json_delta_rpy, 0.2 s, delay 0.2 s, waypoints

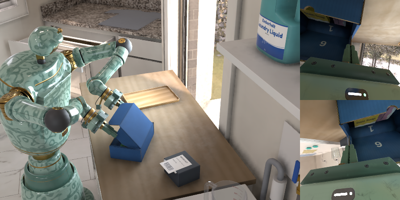R 481 -106 132, 81 -2 -59, 1 100 -2, 2. L 477 104 133, 82 0 -58, 0 100 0, 2. Base. Camera 1029 -1331 1057, -26 83 -49, 96 27 -3

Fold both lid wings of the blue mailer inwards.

{"right": {"position": {"x": -0.1, "y": -0.3, "z": -0.2}, "rotation": {"roll": -0.1, "pitch": 0.3, "yaw": -0.3}, "grip": 0.00}, "left": {"position": {"x": -1.9, "y": 1.2, "z": -0.3}, "rotation": {"roll": 1.3, "pitch": 1.0, "yaw": -0.9}, "grip": 0.18}, "base": {"forward": -0.1, "left": -0.1, "turn_left": 0.0}}
